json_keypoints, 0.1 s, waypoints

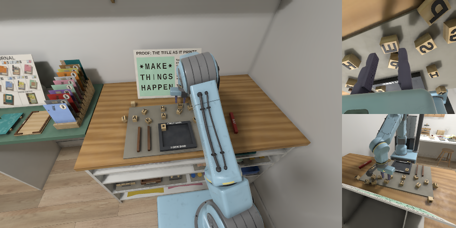R 647 26 60, 0 0 -100, -15 -99 0, 36. Camera 19 175 621, 68 -8 -72, -12 -99 0
{"arm": {"points": [646.8, 26.1, 180.4, 650.7, 54.0, 60.5, 642.4, -1.3, 60.4]}}

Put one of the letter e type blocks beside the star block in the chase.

{"arm": {"points": [646.4, 26.1, 173.4, 650.4, 54.0, 53.5, 642.5, -1.3, 53.4]}}
